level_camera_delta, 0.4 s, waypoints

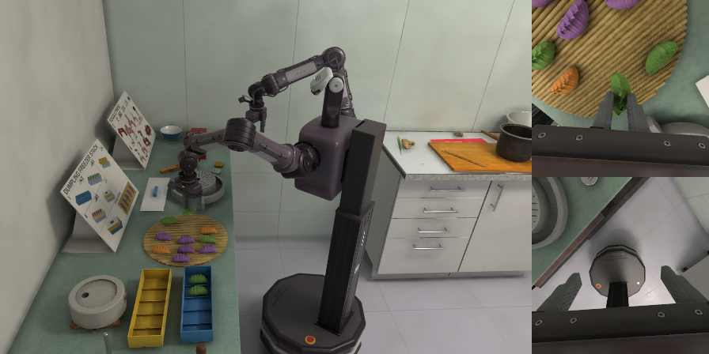R -1 812 1817, 0 100 0, 54 0 84, 110. L -251 967 1415, -1 100 0, -79 -1 61, 18. Base. Camera 1055, 3 50 87, 100 -6 0

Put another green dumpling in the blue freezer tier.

R500500499500500500500 L533489343500534500499 B500500500
